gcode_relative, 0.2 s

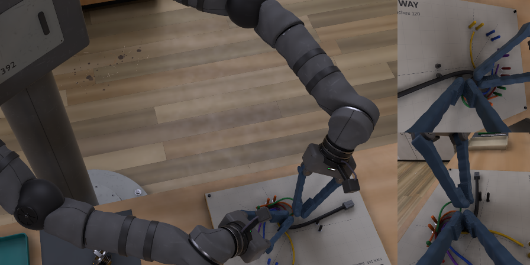R 686 191 26, 15 84 -51, 98 -18 0, 0. L 696 232 32, 2 -49 -87, -71 -62 33, 0. Camera 934 -303 1160, -40 39 -83, 71 71 -1

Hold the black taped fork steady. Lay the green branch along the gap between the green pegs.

T1 G91 G1 X0.0 Y0.0 Z0.0 A0.0 B0.0 C0.0 S0.3
T2 G91 G1 X0.2 Y-0.7 Z-0.4 A1.8 B-3.9 C-7.3 S0.0
